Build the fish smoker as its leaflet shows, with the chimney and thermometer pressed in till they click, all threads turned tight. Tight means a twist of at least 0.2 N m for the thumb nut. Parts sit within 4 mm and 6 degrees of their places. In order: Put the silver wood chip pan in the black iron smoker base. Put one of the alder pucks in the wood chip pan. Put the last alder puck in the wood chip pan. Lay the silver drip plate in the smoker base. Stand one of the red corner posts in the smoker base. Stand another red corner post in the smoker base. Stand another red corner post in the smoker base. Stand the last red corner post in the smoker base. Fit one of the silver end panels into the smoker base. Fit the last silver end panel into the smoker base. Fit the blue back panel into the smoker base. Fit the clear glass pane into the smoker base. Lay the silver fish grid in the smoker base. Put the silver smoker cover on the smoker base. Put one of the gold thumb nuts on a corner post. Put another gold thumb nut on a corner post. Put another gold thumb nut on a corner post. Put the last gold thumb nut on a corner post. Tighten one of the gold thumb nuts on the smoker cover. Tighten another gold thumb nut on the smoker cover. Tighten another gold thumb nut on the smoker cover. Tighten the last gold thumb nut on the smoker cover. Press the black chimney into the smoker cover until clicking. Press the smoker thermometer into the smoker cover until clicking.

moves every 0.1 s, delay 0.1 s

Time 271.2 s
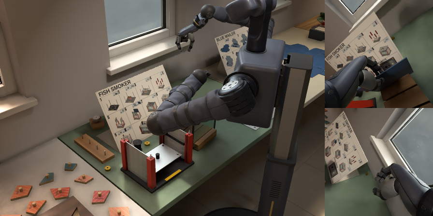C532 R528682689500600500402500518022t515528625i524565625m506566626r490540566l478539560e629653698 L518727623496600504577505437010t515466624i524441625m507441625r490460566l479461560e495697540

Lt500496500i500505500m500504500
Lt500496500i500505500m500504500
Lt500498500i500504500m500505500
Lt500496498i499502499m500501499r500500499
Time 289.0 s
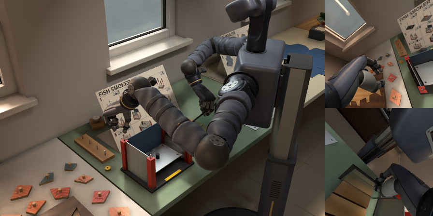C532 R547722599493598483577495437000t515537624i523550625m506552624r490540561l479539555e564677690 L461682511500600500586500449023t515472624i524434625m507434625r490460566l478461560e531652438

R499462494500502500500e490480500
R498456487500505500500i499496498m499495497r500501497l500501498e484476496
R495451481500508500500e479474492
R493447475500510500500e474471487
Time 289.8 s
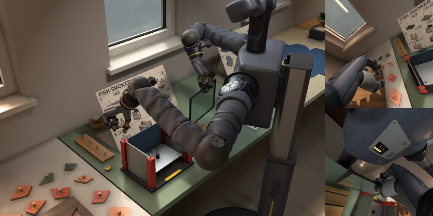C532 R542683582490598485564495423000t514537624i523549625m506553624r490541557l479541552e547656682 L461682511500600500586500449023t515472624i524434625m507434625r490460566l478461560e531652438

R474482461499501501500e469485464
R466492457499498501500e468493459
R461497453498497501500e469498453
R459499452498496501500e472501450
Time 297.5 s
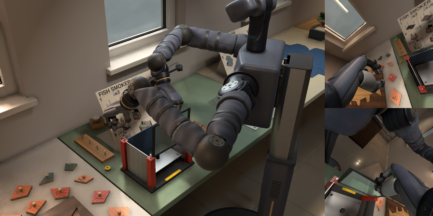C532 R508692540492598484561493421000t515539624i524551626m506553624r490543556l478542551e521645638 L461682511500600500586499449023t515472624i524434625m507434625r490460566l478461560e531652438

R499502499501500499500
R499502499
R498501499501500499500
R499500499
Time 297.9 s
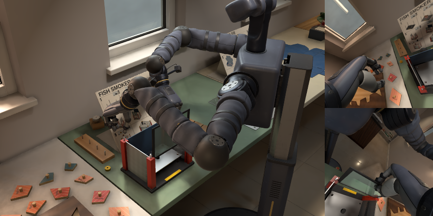C532 R507693539493599486561493421000t515539624i524551626m506553624r490543556l478542551e521646637 L461682511500600500586499449023t515472624i524434625m507434625r490460566l478461560e531652438

hold
hold
hold
hold
R500507500
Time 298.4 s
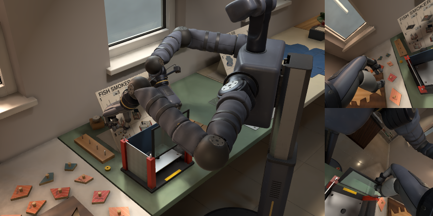C532 R507693539494599486561493421000t515539624i524551626m506553624r490543556l478542551e521646636 L461682511500600500586499449023t515472624i524434625m507434625r490460566l478461560e531652438

R499515500499500500500e499508500
R500522500e499513501
R500525501e499519501
R500531501e499528500 Le500501500
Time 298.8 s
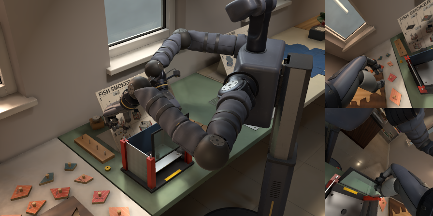C532 R507699539494599486561492421000t515539624i524551626m506553624r490543556l478542551e520649636 L461682511500600500586499449023t515472624i524434625m507434625r490460566l478461560e531651438

R500535500e501535501
R501537500e502536499
R501536500m499493497e503535497
R500530500e504530498
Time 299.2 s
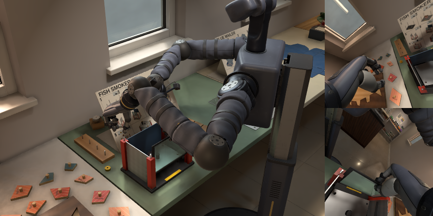C532 R507715539494599486561492421000t515539624i524551626m506553624r490543556l478542551e521664636 L461682511500600500586500449023t515472624i524434625m507434625r490460566l478461560e531651438

R500522500
R501514500
R501510500
hold
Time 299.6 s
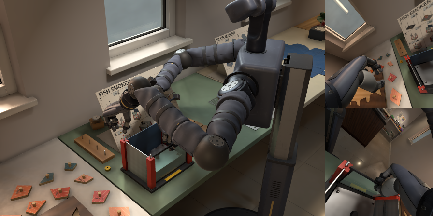C532 R507725539494599486561492421000t515539624i524551626m506553624r490543556l478542551e522673635 L461682511500600500586499449023t515472624i524434625m507434625r490460566l478461560e531652438

R500501501
hold
hold
hold
R500499500
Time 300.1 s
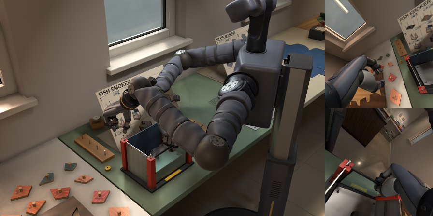C532 R507726539494599486561492421000t515539624i524551626m506553624r490543556l478542551e522674635 L461682511500600500586499449023t515472624i524434625m507434625r490460566l478461560e531652438

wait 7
R500500500t502512496i500498499m500495497
R500501500t501503499i500499500m500498499
R500502500t500499500i500501500m500501500
Rt500498500i500504501m500503500
Rt500497500i500508502m500504501
Rt500497500i500507501m500505501
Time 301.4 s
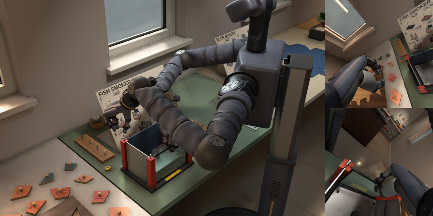C532 R507727539494599486561492421002t514536624i523551626m506555624r490543556l478542551e522674635 L461682511500600500586500449023t515472624i524434625m507434625r490460566l478461560e531652438

Rt501490500i500516500m500510501r500498504l500499501
Rt501493500i500513500r500499504l501498505
Rt500496500i500509498r500498507l500498504
Rl501498506
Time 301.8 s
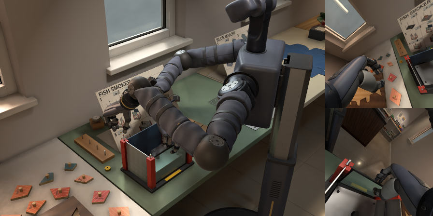C532 R507727539494599486561492421022t515528624i523565627m506564625r490541560l479540554e522674635 L461682511500600500586499449023t515472624i524434625m507434625r490460566l478461560e531652438

Rr500499505
Rr500500502l501500504
Rr500500502l500500502
hold
hold
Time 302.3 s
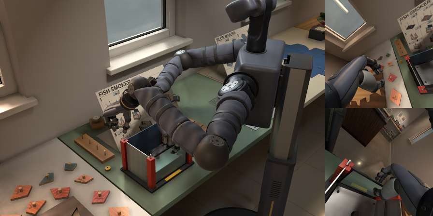C532 R507727539494599486561492421023t515528624i523566625m506565625r490540566l479539559e522674635 L461682511500600500586500449023t515472624i524434625m507434625r490460566l478461560e531652438

hold
R500499501
R500497501
R501494500
R501491500
R500488500
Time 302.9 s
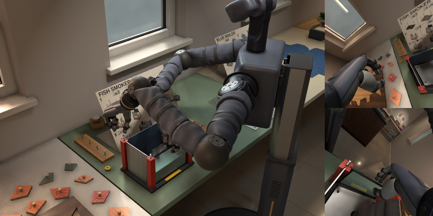C532 R507726539494599486561492421023t515528624i523566625m506565625r490540566l479539559e522673635 L461682511500600500586499449023t515472624i524434625m507434625r490460566l478461560e531652438

R500486500
R500487500
R500492500
hold
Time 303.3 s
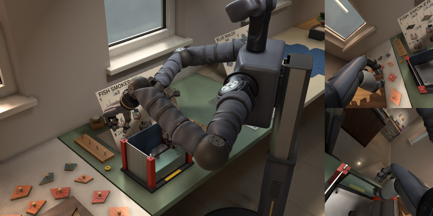C532 R507720539494599486561492421023t515528624i523566625m506565625r490540566l479539559e522671636 L461682511500600500586500449023t515472624i524434625m507434625r490460566l478461560e531652438

hold
R501498500t500499500m500501500
R501489501t500495500i501504500m500505500
R501480504
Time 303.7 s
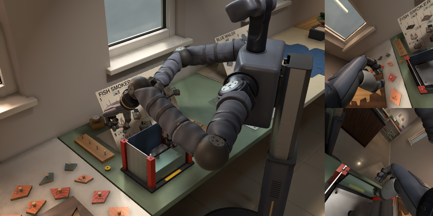C532 R507719539494599486561492421023t515528624i523566625m506566625r490540566l479539559e522670636 L461682511500600500586499449023t515472624i524434625m507434625r490460566l478461560e531652438

R503476510e500484511
R506477517501501500500
R509483529501502500500
R512492539501503499500
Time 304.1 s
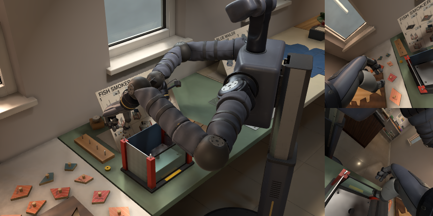C532 R508710543493599486560493421032t515523624i524570626m506570625r490540566l479539559e522664640 L461682511500600500586500449023t515472624i524434625m507434625r490460566l478461560e531652438

R515501549501503499500e519498548
R519509555501503500500e525500551
R520515557502504500500e531504552
R521519556502504499500e536508550
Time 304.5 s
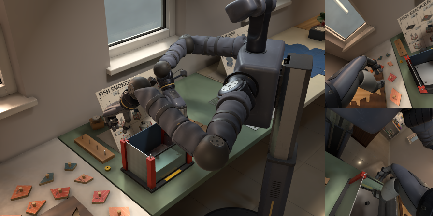C532 R514709563493599488557494418032t515523624i524570626m506570625r490540566l479539559e530663661 L461682511500600500586500449023t515472624i524434625m507434625r490460566l478461560e531652438

R521520556501503499500e540508546
R522521555501503499500e545507544
R523522555502504499500e548507539
R524521555502504499500e551504535
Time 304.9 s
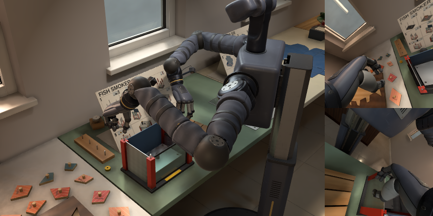C532 R523718588492599490552495415032t515523624i524570626m506570625r490540566l479539559e547667682 L461682511500600500586500449023t515472624i524434625m507434625r490460566l478461560e531652438

R525520554502503499500e555501533
R527519553501503499500e557502526
R528519553501503499500e560500522
R529518553502504499500e560495517
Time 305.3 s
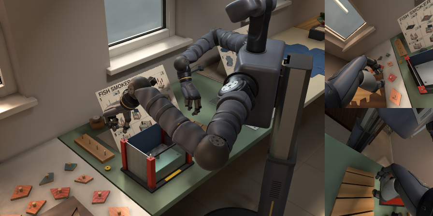C532 R534727612493599492547496412032t515523624i524570626m506570625r490540566l479539559e572668696 L461682511500600500586499449023t515472624i524434625m507434625r490460566l478461560e531652438

R530517552502504498500e558492512
R530517552501504498500
R532516551501504498500
R533515551502504499500
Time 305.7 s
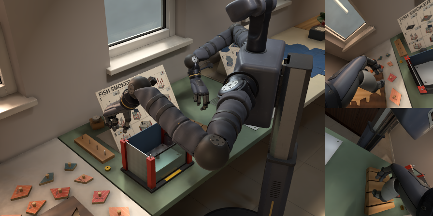C532 R547735635494600493541496409032t515523624i524570626m506570625r490540566l479539559e598665702 L461682511500600500586500449023t515472624i524434625m507434625r490460566l478461560e531652438

R534514551502503499500
R535514550502504498500
R536513549501504498500
R536512549501504498500
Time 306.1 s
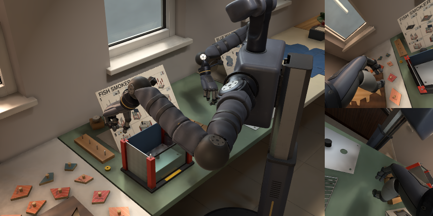C532 R562741657495600496536498407032t515523624i524570626m506570625r490540566l479539559e620660700 L461682511500600500586500449023t515472624i524434625m507434625r490460566l478461560e531652438

R537511549502504498500
R537511548502504498500
R535510545502504498500e518493493
R532509541502504498500e514496495
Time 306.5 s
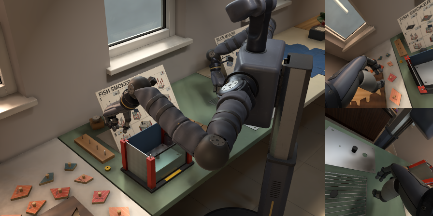C532 R579746679497600497530498405032t515523624i524570626m506570625r490540566l479539559e633655696 L461682511500600500586500449023t515472624i524434625m507434625r490460566l478461560e531652438

R526507534502503498500e509498496
R521505527501503498500
R516504519
R510503513501501499500
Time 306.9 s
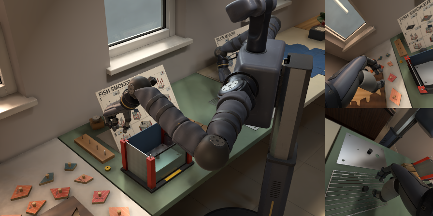C532 R591749694500600499524499403032t515523624i524570626m506570625r490540566l479539559e637653694 L461682511500600500586500449023t515472624i524434625m507434625r490460566l478461560e531652438

R505502506
hold
hold
hold
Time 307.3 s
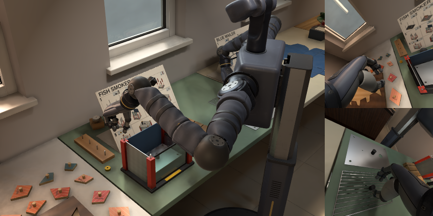C532 R594750698501600500524500403032t515523624i524570626m506570625r490540566l479539559e637653694 L461682511500600500586499449023t515472624i524434625m507434625r490460566l478461560e531652438

hold
R498506501t501503500i499499500m500499500
R496513502500500501500t501508499i499496499m500497499r500500499l500500499
R497516501t500502500i500499500m500499500r499500500l501500500
R499515501t500506499i500496499m500497499r500500499l500500499
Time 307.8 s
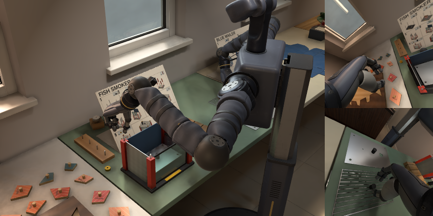C532 R593753698500600500524500403028t515526624i523569625m506569625r490540566l479539559e635654695 L461682511500600500586500449023t515472624i524434625m507434625r490460566l478461560e531652438

R500514500t500499500i500499500m500498500r500500501l500500501
R500512500t500503500r501500500l500501500
R500507500t500498501r500500501l500500501
Rt500504500i500499500m500499500r500500499l501500500
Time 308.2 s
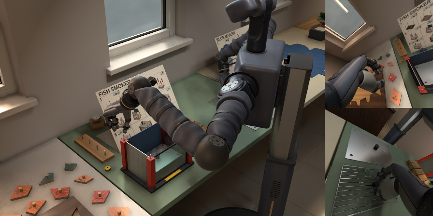C532 R592759698500600500524500403022t515529624i523566625m506567625r490540566l478539559e632656697 L461682511500600500586500449023t515472624i524434625m507434625r490460566l478461560e531652438

Rt500498500i500500501m500500501r499500500
Rt500498500
Rt500503500i500497500m500497500r500500501
Rt500504501i500494500m500494500
Rt500504500i500494499
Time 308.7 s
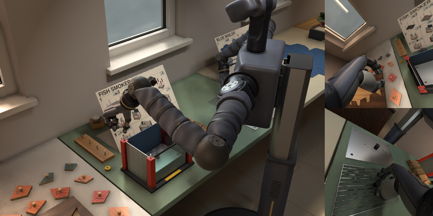C532 R592760698500600500524500403022t515529624i523566626m506566626r490540566l479539559e631656697 L461682511500600500586500449023t515472624i524434625m507434625r490460566l478461560e531652438

Rt500504500i500494500m500495500
Rt500501500i500494500m500494500
Ri500497500
Ri500501500m500495500
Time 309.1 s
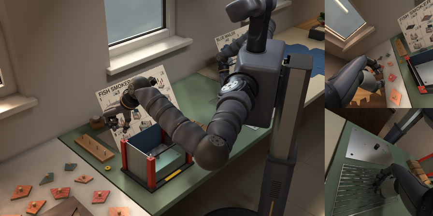C532 R592760698500600500524500403012t515532625i524559626m506559626r490540566l479539560e631656697 L461682511500600500586499449023t515472624i524434625m507434625r490460566l478461560e531652438

Ri500501499m500494499
Rt500504499i500496499m500499499
Rt501510497i499493498m500498498r500500498l500500499
Rt501514496i499492498m500497497r500500497l500500497
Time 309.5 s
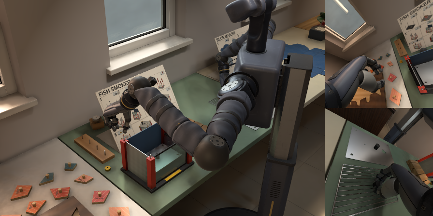C532 R592760698500600500524500403009t515532625i524559626m506554625r490540566l479539560e631656697 L461682511500600500586499449023t515472624i524434625m507434625r490460566l478461560e531652438

Rt501512496i499494498
Rt501511497i498493498m500497499r500500497l501500497
Ri498493498r500500497l501501497
hold
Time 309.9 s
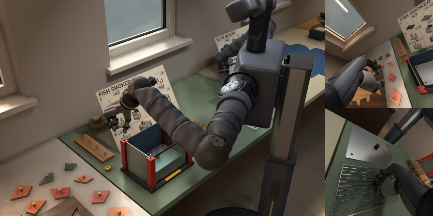C532 R592760698500600500524500403007t515534624i524559626m506553624r490540563l479539556e631656697 L461682511500600500586499449023t515472624i524434625m507434625r490460566l478461560e531652438

Rm500498499r500500497l500500498
Rl500500498
R500499500r500501497l500500498
R500489500
R500478499
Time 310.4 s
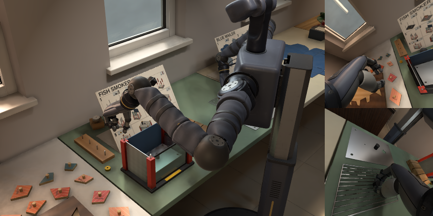C532 R592759698500600500524500403007t515534624i524559626m506553624r490540559l479540553e631656697 L461682511500600500586499449023t515472624i524434625m507434625r490460566l478461560e531652438

R497473496i498492497r500501498l500501499
R492472491
R484473481500501501500t501512496i498491497
R476476472500501502500t502514496i498490497m500497499r499501499l500501499
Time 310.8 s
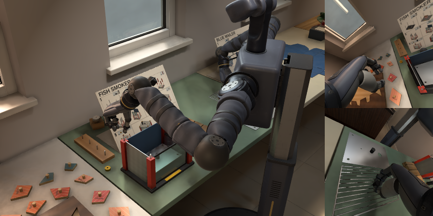C532 R591749696500600500524500403007t515534624i524559626m506553624r490541557l479541552e637653694 L461682511500600500586500449023t515472624i524434625m507434625r490460566l478461560e531652438

R470481466500501502500t502514495
R468485464500501502500i498489496r499502499
R467488462499501502500m500496498
R467489461499502502500r500501500
